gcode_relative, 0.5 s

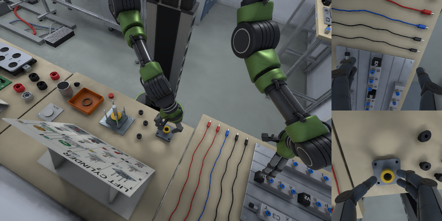R 434 208 52, 0 -2 -100, -11 -99 2, 42, tips 0 -30 145, 12 29 146, -12 29 147. L 442 594 139, 0 0 -100, -100 0 0, 126, tips 0 75 145, 12 -74 147, -12 -74 147. Base. Camera 807 267 726, -56 -12 -82, -35 93 10

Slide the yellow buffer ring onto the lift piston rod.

T1 G91 G1 X-0.4 Y0.1 Z-7.0 A-0.2 B0.1 C0.0 S36.2
T1 M100 (thumb) 0.0 4.6 0.1
T1 M100 (index) 0.0 -4.1 0.1
T1 M100 (middle) 0.0 -4.1 0.1
